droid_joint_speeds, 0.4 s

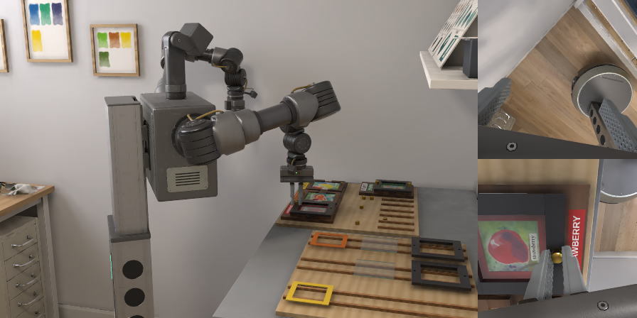R joints 104 -5 -111 97 -65 12 121, 453 26 55, 0 0 -100, -95 33 0, 13. L joints -10 125 10 116 -71 29 127, 377 515 230, 0 0 -100, 0 -100 0, 110. Torso joints 719. Base. Camera -221 -1693 650, 26 94 -23, 96 -27 -1

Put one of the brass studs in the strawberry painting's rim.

[0.00, 0.00, 0.00, -0.01, 0.00, 0.00, 0.00, 0.79, 0.00, 0.00, 0.00, 0.00, 0.00, 0.00, 0.00, 0.00, 0.000, 0.000, 0.000, 0.000]
